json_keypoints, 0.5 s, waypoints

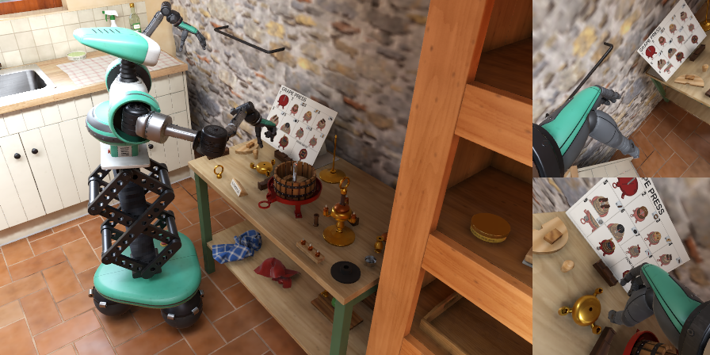R 599 -53 890, 11 -16 -98, 86 51 2, 37, tips 15 11 125, 15 82 125, 6 43 74, -10 41 66, -21 39 59. L 377 461 1193, 0 0 -100, -100 0 0, 96, tips 15 12 123, 21 -106 124, 4 -106 125, -13 -107 122, -28 -104 102. Base. Camera 40 -1794 1889, 25 80 -55, 95 -31 -1
{"right": {"points": [585.3, -33.3, 1007.5, 574.6, -67.1, 889.4, 623.3, -38.3, 890.4], "thumb": [14.9, 11.2, 124.5], "index": [15.3, 82.1, 125.1], "middle": [6.3, 43.4, 74.0], "ring": [-9.8, 40.8, 65.6], "little": [-21.1, 38.9, 58.7]}, "left": {"points": [377.5, 461.3, 1312.8, 319.2, 461.2, 1192.9, 435.2, 461.3, 1192.7], "thumb": [15.0, 12.0, 123.1], "index": [21.1, -105.7, 124.2], "middle": [4.0, -106.2, 125.3], "ring": [-12.6, -106.9, 121.5], "little": [-28.2, -104.4, 102.2]}, "base": [0.0, 0.0, 0.000]}

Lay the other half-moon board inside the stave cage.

{"right": {"points": [557.0, 159.8, 969.9, 558.1, 126.2, 851.3, 600.2, 163.7, 854.5], "index": [15.4, 82.2, 125.1], "middle": [6.3, 43.7, 73.6], "ring": [-9.6, 40.5, 65.0], "little": [-21.1, 38.9, 59.7]}, "left": {"points": [377.4, 461.5, 1312.3, 319.1, 461.4, 1192.4, 435.1, 461.4, 1192.1]}, "base": [-0.1, 0.0, 0.000]}
